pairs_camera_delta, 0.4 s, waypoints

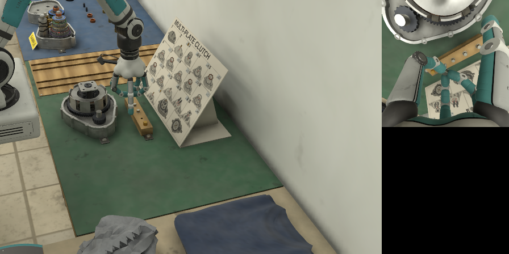R -203 -105 1766, -6 81 58, 91 -20 37, 8, tips 0 -12 132, 95 -31 143, 7 10 132, -7 10 132, -94 -31 143. Base. Camera 1859, 6 -81 -58

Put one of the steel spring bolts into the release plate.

position x=-80 y=-41 z=-16 rotation rx=+0.8 ry=-15.0 rz=-10.3 grip=-8 thumb thumb_x=+0 thumb_y=+3 thumb_z=-2 index index_x=+0 index_y=+0 index_z=+0 middle middle_x=-2 middle_y=-2 middle_z=-2 ring ring_x=+2 ring_y=-2 ring_z=-2 little little_x=+0 little_y=+0 little_z=+0 | base forward=+0 left=+0 turn_left=+0.0
